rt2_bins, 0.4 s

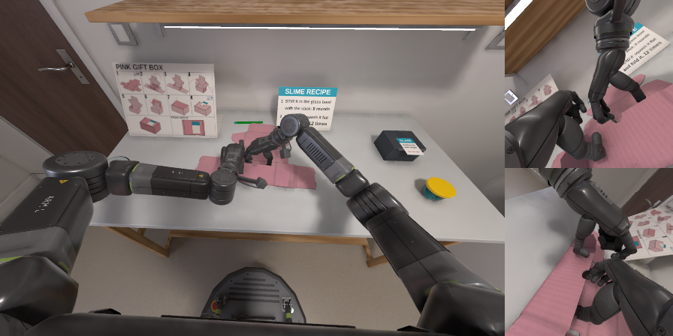R 534 -1 817, 1 0 -100, 14 99 0, 55, tips 17 12 124, 22 82 125, 5 82 125, -13 83 122, -28 84 109. L 528 68 856, 55 -3 -83, -83 5 -56, 29, tips 24 -16 108, 16 -76 107, 6 -44 74, -10 -40 66, -21 -39 60. Base. Head 2 47. Camera 105 5 1335, 62 3 -78, 4 -100 0

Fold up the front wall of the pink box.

0 128 128 128 128 128 128 112 127 128 128 127 129 127 127 127 128 128 128 128 128 128 128 91 127 140 130 161 127 176 124 127 127 128 128 128 128 128 128 128 128 128 128 128 128 128 128 128 128 128
